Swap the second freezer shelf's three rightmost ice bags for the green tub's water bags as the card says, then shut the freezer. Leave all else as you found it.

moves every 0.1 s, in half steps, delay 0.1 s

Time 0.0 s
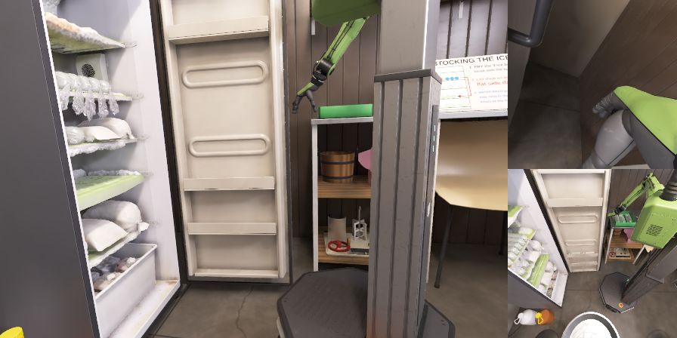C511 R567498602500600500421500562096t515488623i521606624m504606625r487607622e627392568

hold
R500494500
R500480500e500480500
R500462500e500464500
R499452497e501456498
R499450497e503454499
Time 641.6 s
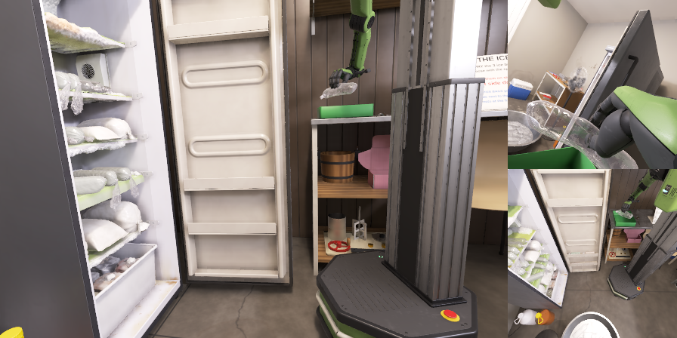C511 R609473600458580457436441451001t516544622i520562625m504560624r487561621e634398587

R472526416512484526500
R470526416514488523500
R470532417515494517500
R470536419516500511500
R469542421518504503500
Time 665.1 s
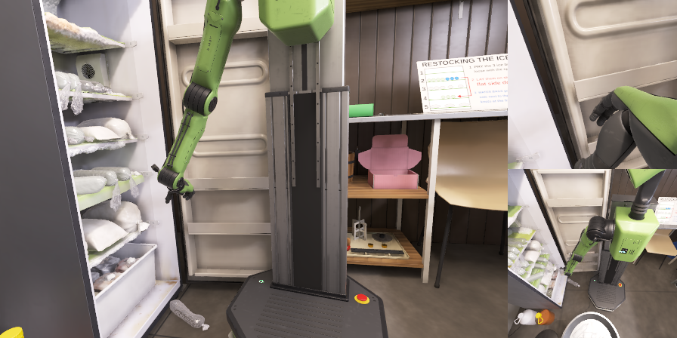C511 R417584524450573546559490580064t515507625i521587626m504586626r487587622e460491478

R499546498e501546502
R500548500e500546500
R500550500e499546498
R500550500e500546500
R500550500e499548496
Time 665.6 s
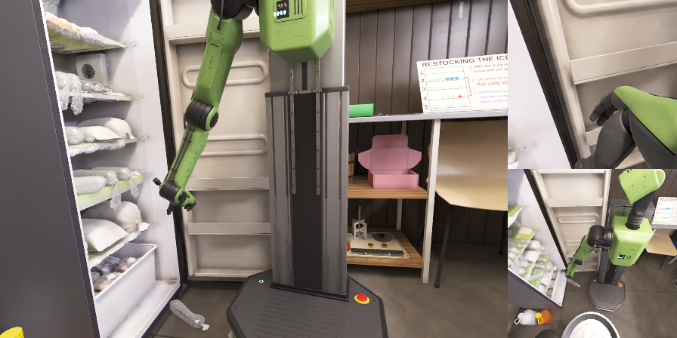C511 R417596524450573547559490580064t515507625i521587626m504586626r487587622e460503478

R500550500e499546498
R499550498e499546496
R500550500e499546498
R500550500e499546498
R500550500e499546498
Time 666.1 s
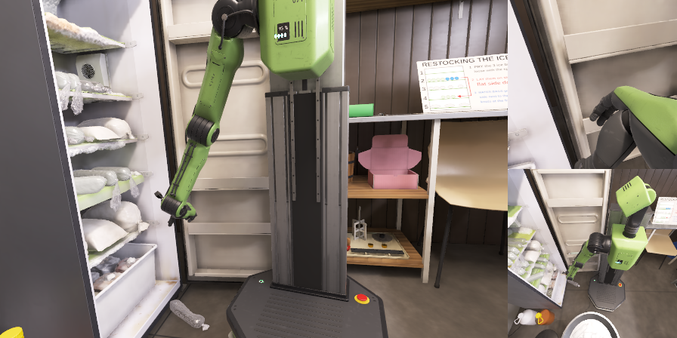C511 R417610524450573546559490580064t515507625i521587626m504586626r487587622e460516478

R502550499e499546498
R500550500e499546498
R500548500e500546500
R500546500e501546502
R500542500e503544510
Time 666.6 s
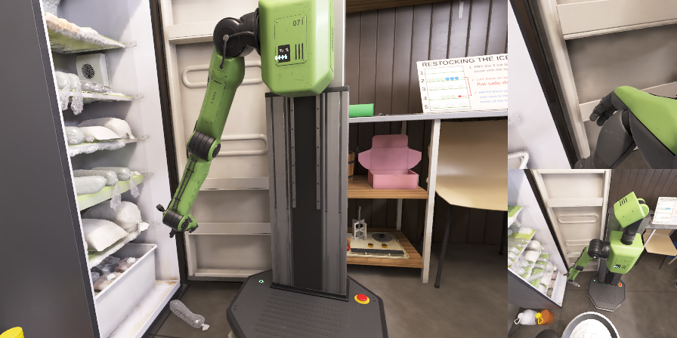C511 R417621524450573547559489580064t515507625i521587626m504586626r487587622e460528479

R500538500e505542517
R500530500e504532511
R500522500e501522504
R499514498e500514500
hold
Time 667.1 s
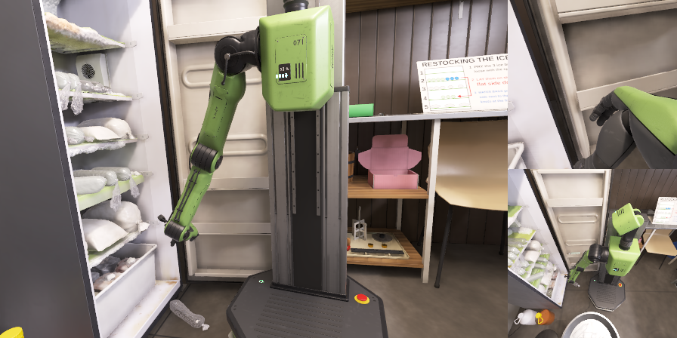C511 R417629524449572547559489580064t515507625i521587626m504586626r487587622e461536481

hold
hold
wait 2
R500506500e499506498
R500516500e499516498
R500526500e500526500
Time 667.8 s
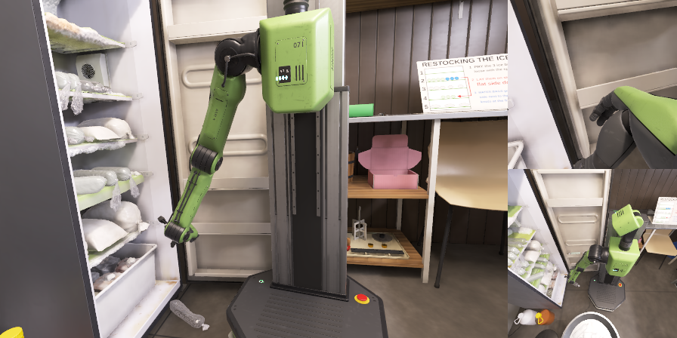C511 R417631523449572547559489580064t515507625i521587626m504586626r487587622e461538481

R500536500e500536500
R500544500e499542498
R500552500e496548489
R500560500e493550479
R502558499e497550482
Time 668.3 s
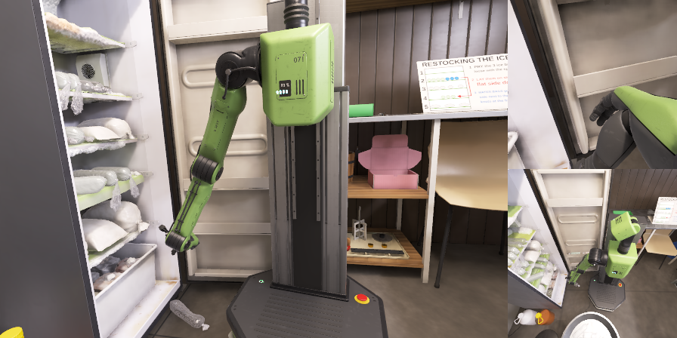C511 R417642524450573547559489580064t515507625i521587626m504586626r487587622e460549479

R502550499e499548496
R500548500e499546498
R500550500e499546498
R499550498e499546498
R500548500e500546500
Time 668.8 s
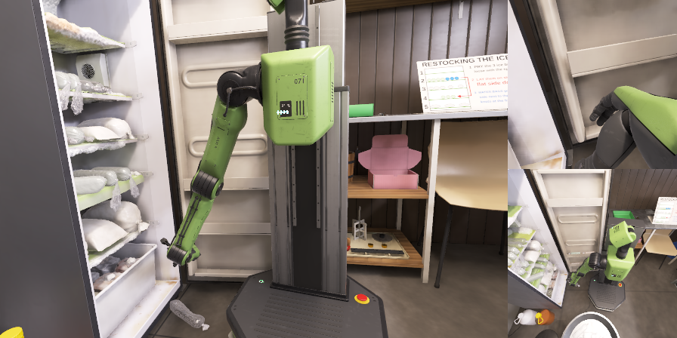C511 R417655523450573546559490580064t515507625i521587626m504586626r487587622e460562478

R500548500e500546500
R500552500e498546494
R500552500e498548494
R500550500e499546498
R500548500e499546498
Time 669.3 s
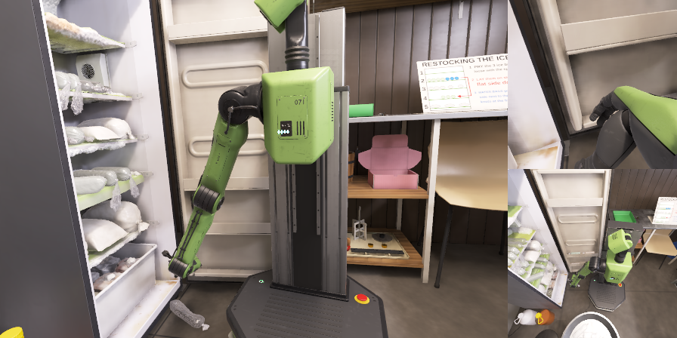C511 R417667523450573546559490580064t515507625i521587626m504586626r487587622e460574478

R500548500e500546500
R500548500e500546500
R500550500e499546498
R498550501e499546496
R499548498e499546498
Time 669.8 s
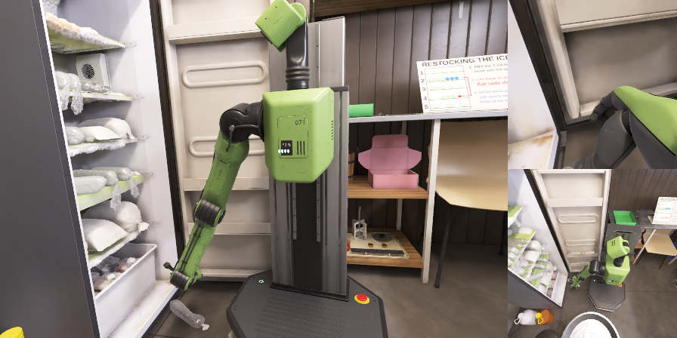C511 R417680524450573547559490580064t515507625i521587626m504586626r487587622e460587478

R500546500e501546504
R500540500e504544511
R500532500e505538515
R500522500e503524510
R500510500e501512502
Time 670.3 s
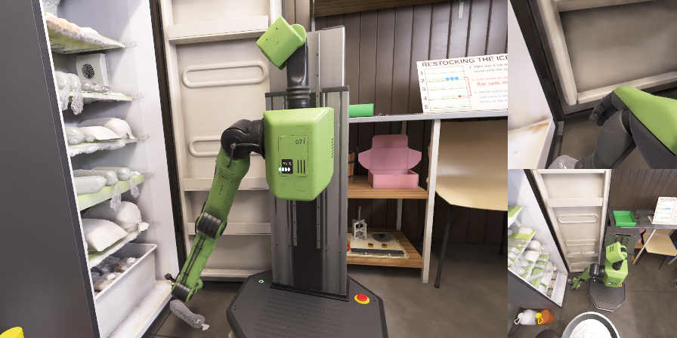C511 R417690524450572547559489580064t515507625i521587626m504586626r487587622e461597481

R500502500
hold
hold
R490504501499502498500
R484506503499504496500
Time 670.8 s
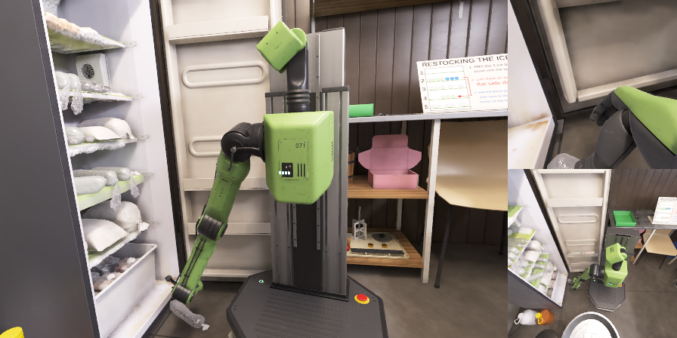C511 R416691524450573547559489580064t515507625i521587626m504586626r487587622e460597479

R484502503500506494500
R492498502500506494500
R496498501499504496500
R500498500
hold
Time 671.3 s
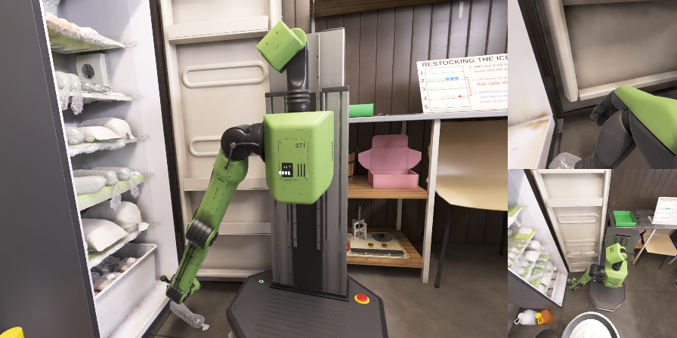C511 R415691524454575548561487578064t515507625i521587626m504586626r487587622e454597466

hold
R500500500
R500508500e501508502
R500522500e501522502
R500538500e501538502
R500550500e504546505
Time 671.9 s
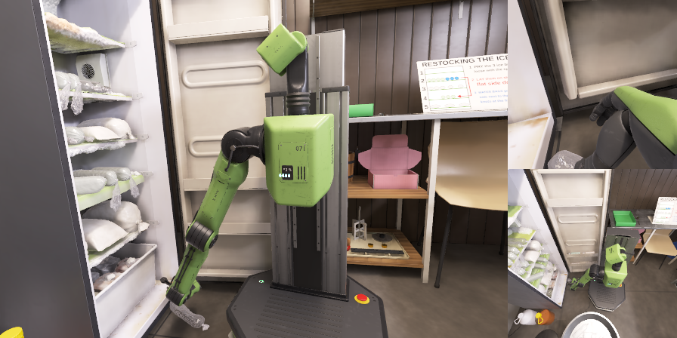C511 R415697524454575548561487578064t515507625i521587626m504586626r487587622e454601466

R501560502e506550506
R501558502e504548505
R498554501e503546501
R496550499e500546500
R498552501e500546500
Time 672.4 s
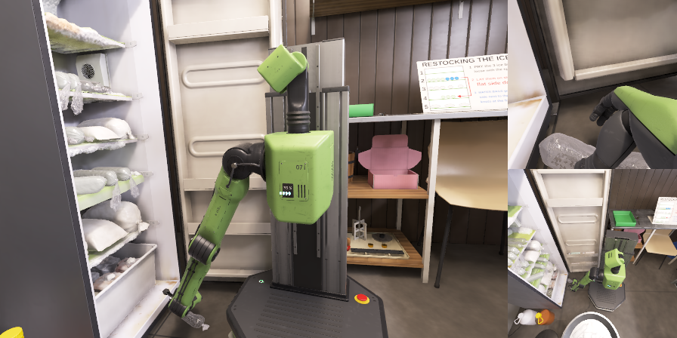C511 R415709524454575547561488579064t515507625i521587626m504586626r487587622e455614467

R498552501e500546500
R498552501e500546500
R498542501e497544497
R498530501e493534492
R498512501
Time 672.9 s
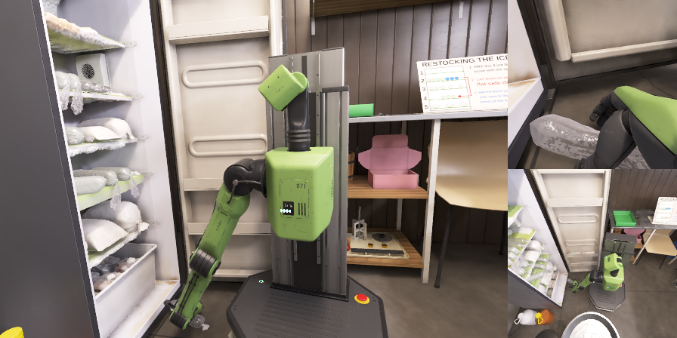C511 R415720524455575549561487578064t515507625i521587626m504586626r488587621e454626466

hold
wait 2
Rt500501500i500499500m500498500r499498501
Rt500504500i500496500m500495500r499495500
hold
Rt500504500i500496500m500494500r499495500
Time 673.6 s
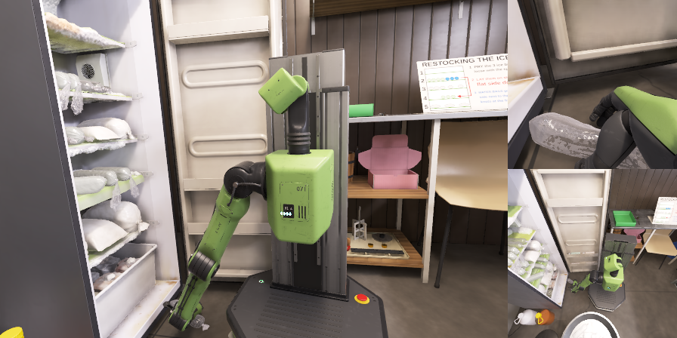C511 R415719524455575549562486578060t515509625i521584626m504583626r488586621e453626466

Rt500504500i500496500m500494500r500495500
Ri500495500m500494500
Rt500504500i500495500m500494500r500495500
Rt500504500i500495500m500494500
Rt500504500i500494500m500494500
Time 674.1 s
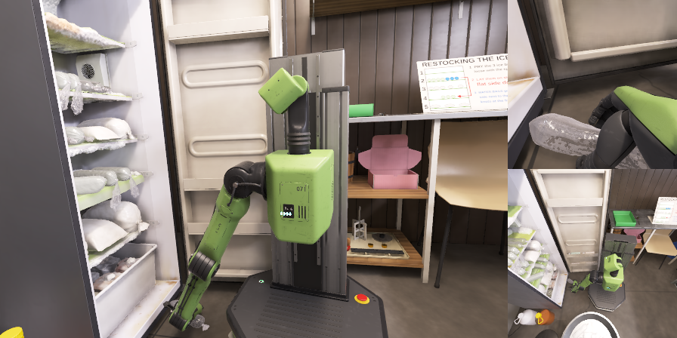C511 R415720524455575549562486578048t515513625i521578626m504575626r488585621e454626466

Rt500504500i500494500m500494500
Rt500504500i500494500m500493500r499499500
Rt500505500i500494500m500493499
Rt500505500i500494500m500493499
Rt500505500i500494500m500493499r499499501
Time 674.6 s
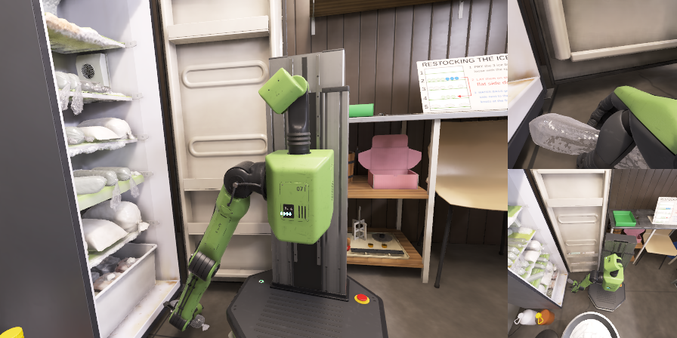C511 R415720524455575549562486578037t515517625i521569626m504568626r488586621e454626466

Rt500506499i500493499m500493499
Rt500506499i500493499m500493499
Rt500507499i500493499m500493499
Rt500501500i500494500m500493499
Ri500494500m500493499
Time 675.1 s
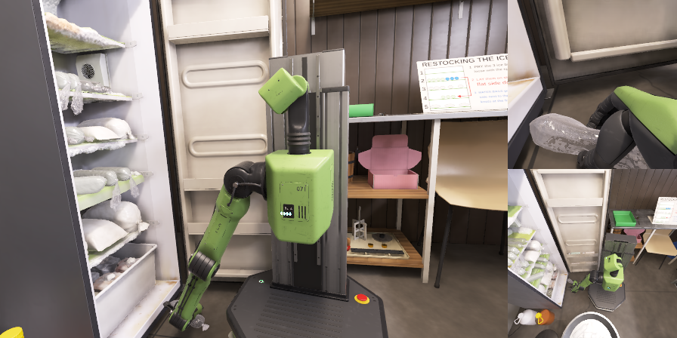C511 R415719524455575549562486577028t516519625i521562626m504562626r488585622e454626466

Ri500493500m500498499
Ri500492499
Ri500491499
Ri500490499
Rt500505499i500493498
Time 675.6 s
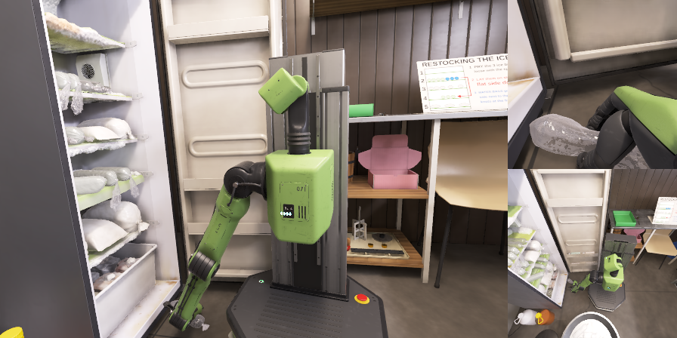C511 R415719525455575549562486577028t515516625i521557627m504562626r488585622e454626466

Rt500514498i499491496m500495498r500499500
Rt501523495i499488494m500492497r500498500
Rt502527494i499487494m500492497r500497500
Ri499487494m500492497
hold
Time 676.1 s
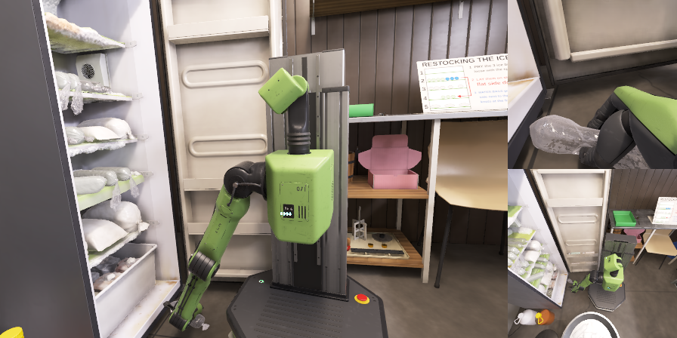C511 R415719525455575549562486577009t517529623i521550625m504558625r488585621e454626466

Rt500516495
Rm500493498
Ri499488495
hold
Rt500515496i498487495m501492497r500497500
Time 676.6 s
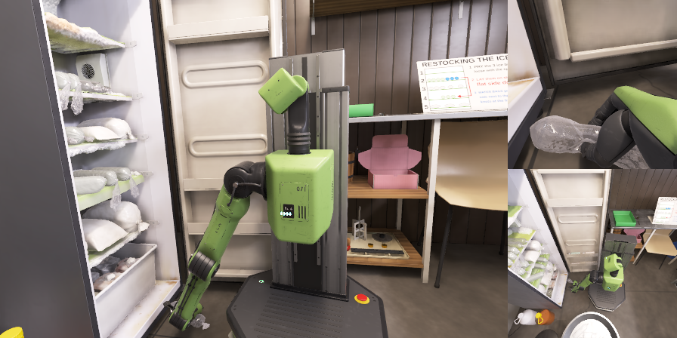C511 R415719525455575549562486577006t517531623i522549625m504557625r488584621e454626466

hold
Rt500516495
Ri500486494m500491497
Rt501517495m500492497
hold
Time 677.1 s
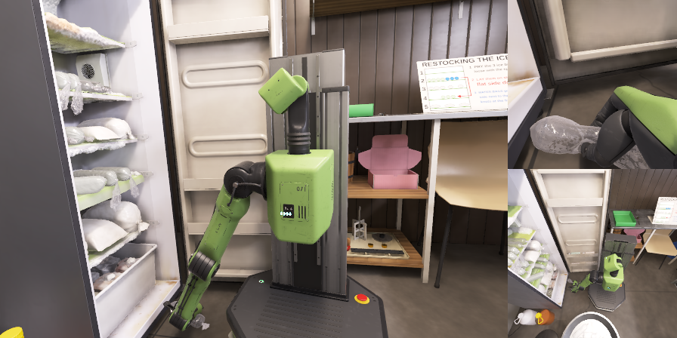C511 R415719525455575549562486577005t516531623i522547625m504555626r488584621e454626466

Rt501518495i495489495m501491497r499497500
Rt501519494i495491496
hold
Rt502521493
Rm500492496
Rt502522493
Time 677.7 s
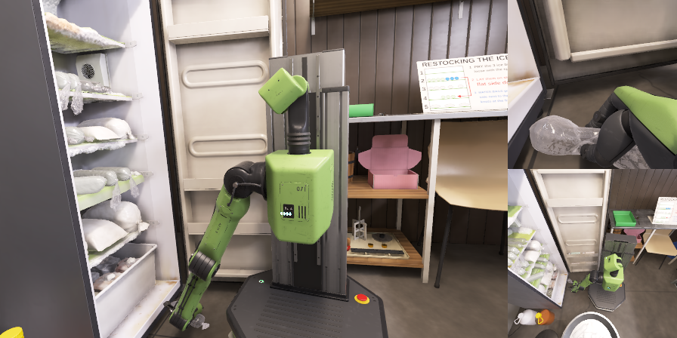C511 R415719525455575549562486578005t515529624i524544624m504553626r488584621e454626466

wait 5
R496502495
R498500494498502501500
R498498494
R498498494501504502500r500497500
R499496496r500497500
Rr500497500
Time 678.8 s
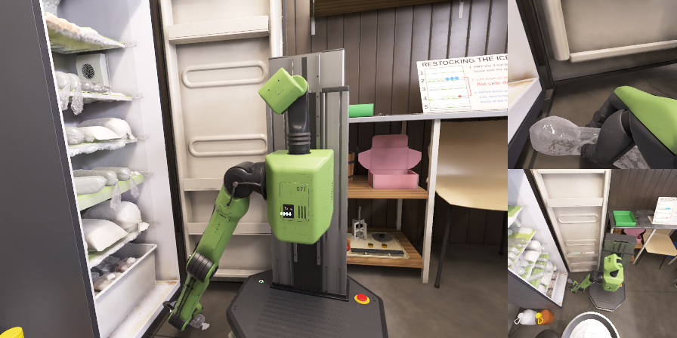C511 R415719524456574550563486576004t515529624i524544624m504553626r487581621e452626463

R499496498500502500500r500497500
R501496497502502499500t502518495i495493497
R503494495504504501500t502516495i496495497m500493497r500498500
R505492496504504501500t502514497i497495498m500494498r500498500
R505490494506506500500t502508498i499495498m501495498
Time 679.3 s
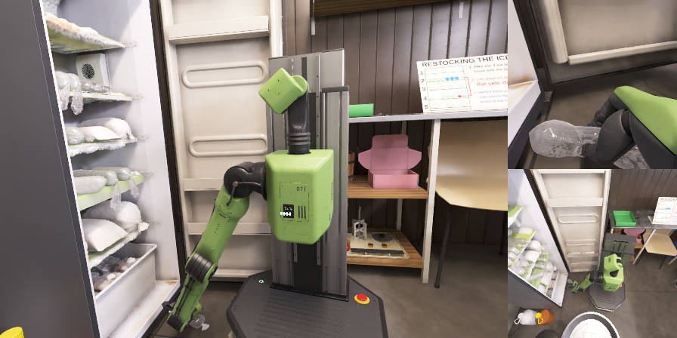C511 R415718523457573553565485574004t514531624i522547624m503554626r488577622e452626462

R506488494506508500500t502509498i498494497m501494497
R508488493506508500500t502513496i498491496m501492496r500498500
R508484491508508500500t502516496i498490496
R509472489515512500500t503518495i498489496m501491496r500498500
R510458484521518500500t503520494i498488495r500497500
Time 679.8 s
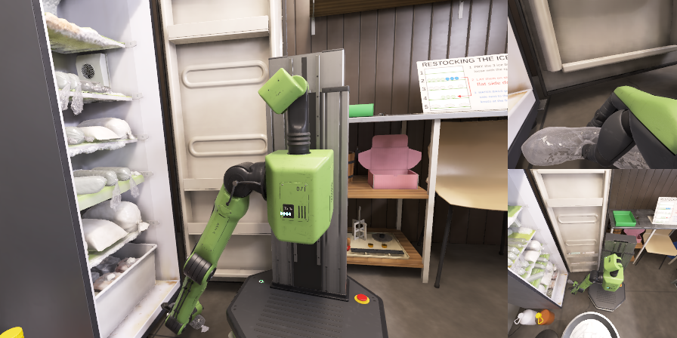C511 R418714521462569562571479567005t513530624i520547624m504554627r488574622e451625460

R510448484525520499500t504521493i499487494m501491495
R512444484526520496500i500489495r500497500
R512444486526518496500r500497499
R512444484524518495500
R512446486524518495500t504521493r500498500
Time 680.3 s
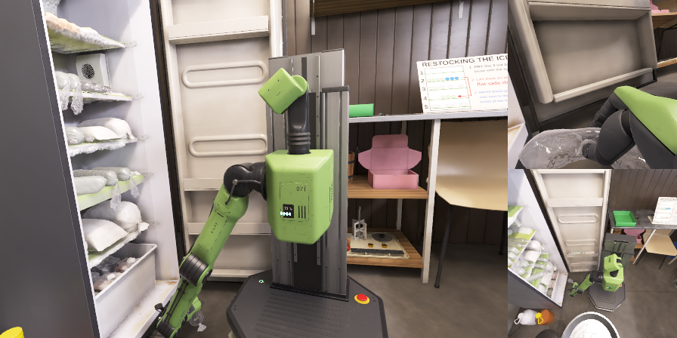C511 R421701519474555580579465550003t513530624i521545624m504552626r488570621e448624456

R510450486522516495500
R506468492m500492497r500499500
R501486497506504498500r500498500
hold
Rt504522493m501492496
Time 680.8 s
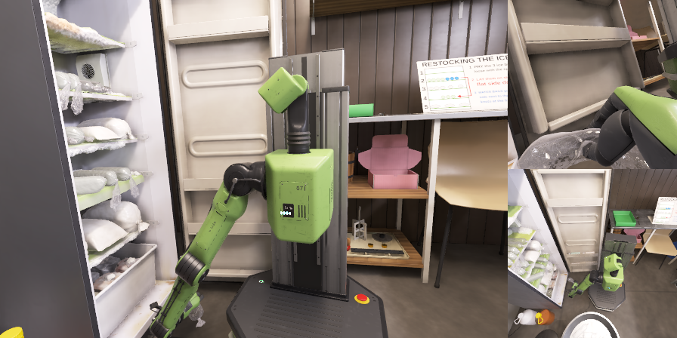C511 R423692517484545588582457538003t513530624i521545624m503551626r488568621e446623455

Rr500498500
Rt504523493m501492496
R501500502r500498500
Rr500498500
R501498502
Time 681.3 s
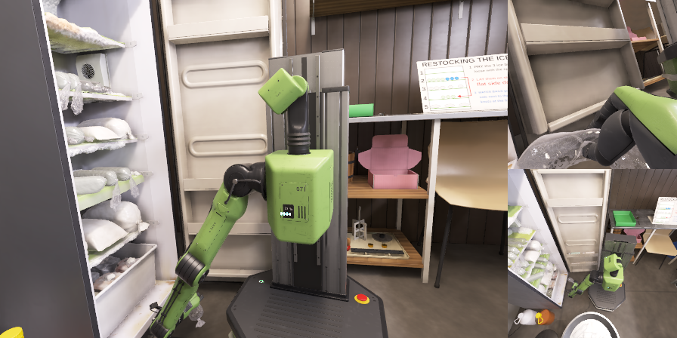C511 R423692517484545588582457537003t512530624i521544624m503551626r488565621e446623455

Rr500498500
hold
Rr500498500
hold
Rm501492496r500498499
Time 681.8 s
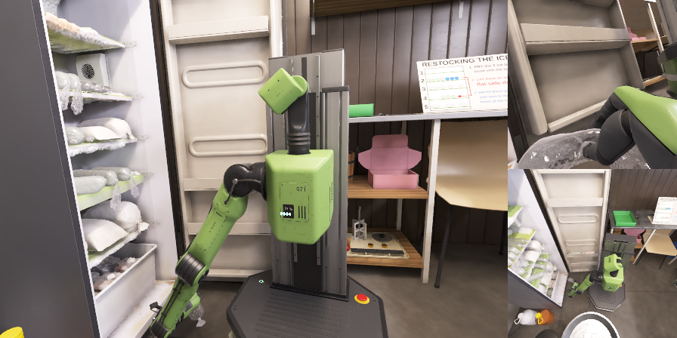C511 R423692517484545588582457537002t512530624i521544623m503550625r488564621e446623455

Rt506524492r500498499
hold
Rm502493497r500499500
hold
hold
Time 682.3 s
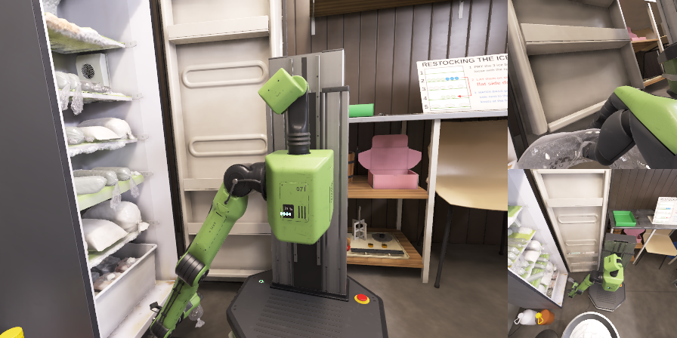C511 R423692517484545588582457537002t512529624i521544623m503550626r487562621e446623455

hold
Rr500499500
hold
hold
R497500503499498503500r500498500
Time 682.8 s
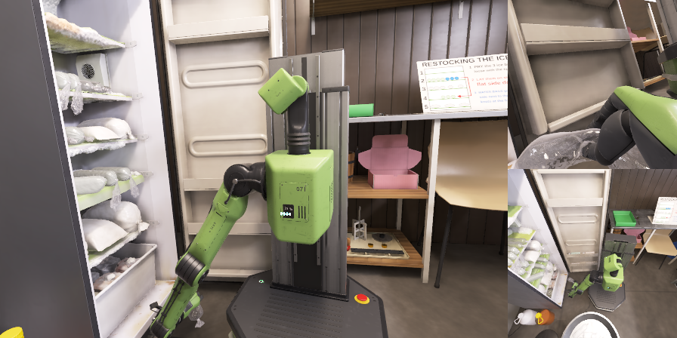C511 R423692517484545588582457537002t513530624i521544623m504550626r487562621e446623455

R485498511501494510500
R472492523503492518500
R461488531505488524500r500498499
R456486535506486525500
R454482533506484527500
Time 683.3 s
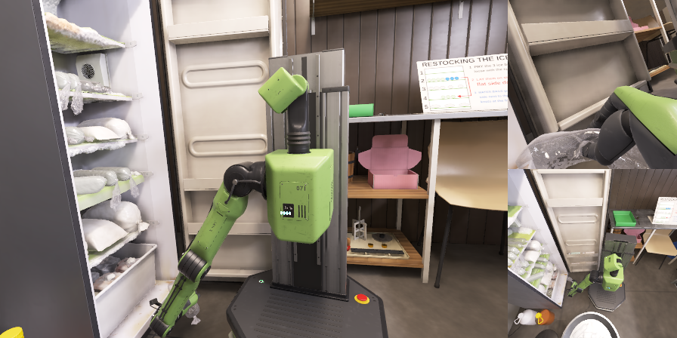C511 R417691522472540587584467542002t513530624i521544623m504549626r487561621e448623465

R453478531505484528500
R458478528504482526500
R460474525503480524500
R463468522501478523500
R466464517500476519500
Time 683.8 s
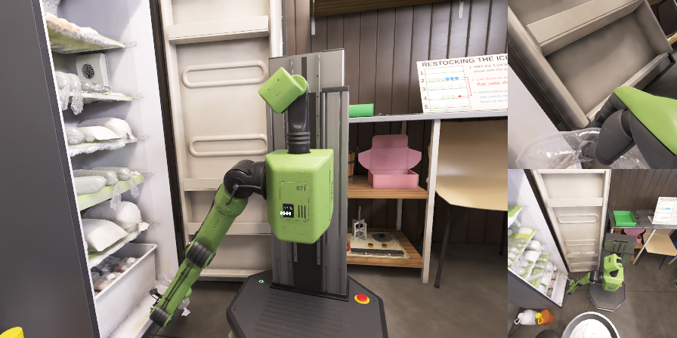C511 R405684529451528582582485555002t513530624i521544623m504549626r487560621e450619483

R470460511499474517500
R476460505498472513500
R485458498497470509500
R494456494495468506500
R505454488494468502500
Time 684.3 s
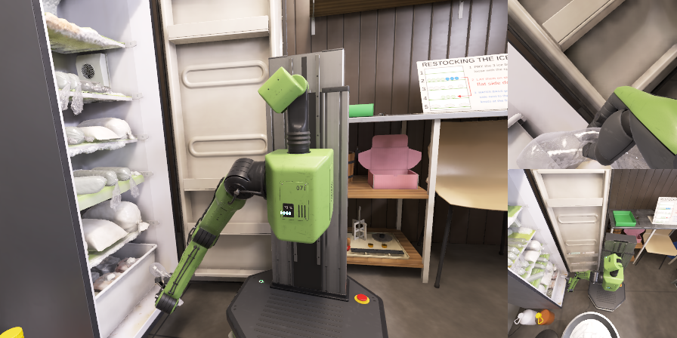C511 R398674530429524567568496573002t513530624i521544623m504549626r487560621e451608503

R516454483493470498500
R525456480494470494500
R535456477493472492500
R543456476492474488500
R547458475493476485500
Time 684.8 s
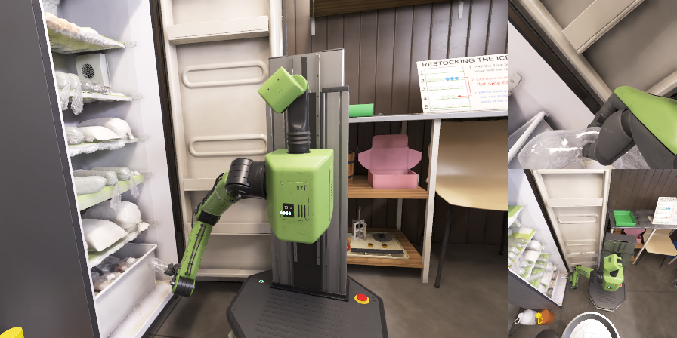C511 R403663524416531544546499589002t513529625i521544623m504549626r487560621e451592518

R546464479495480485500
R539470484496484487500
R524482490498490492500
hold
hold
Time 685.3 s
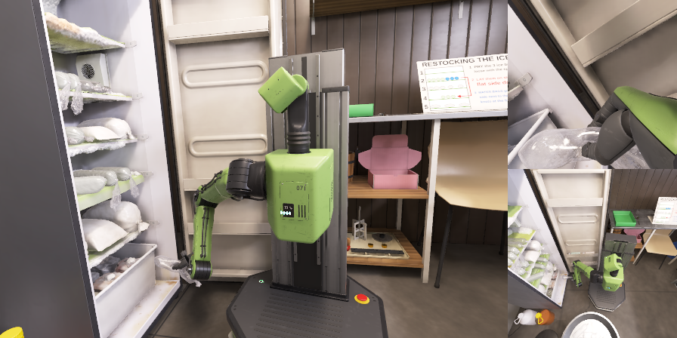C511 R412656520415542531533498594002t513530624i521544624m504549626r487560621e450583522

hold
hold
hold
hold
hold
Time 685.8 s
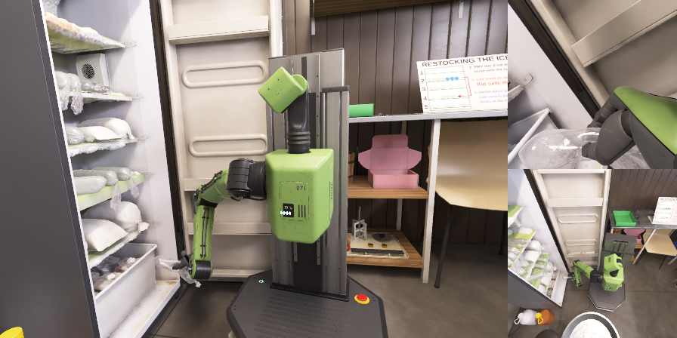C511 R412656520415542531533498594002t514529625i521544624m504549626r487560621e450583522

hold
hold
hold
hold
hold
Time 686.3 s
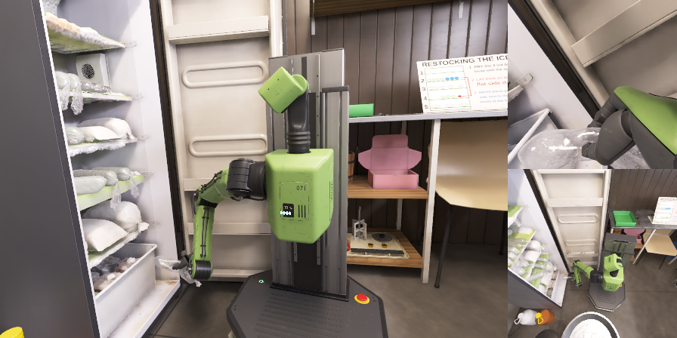C511 R412656520415542531533498594002t513530625i521545624m504549626r487560621e450583522

hold
hold
hold
hold
R502496499
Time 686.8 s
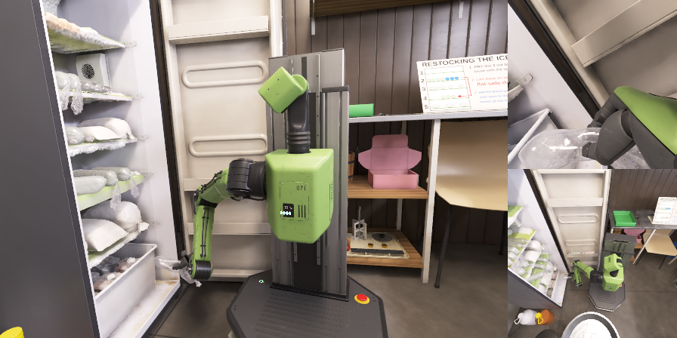C511 R412656520415542531533498594002t513530624i521544624m504549626r487560621e450583522

R502490499
R502482499e498484501
R500476500e500476500
R500470500e502470499
R499464498e500466500
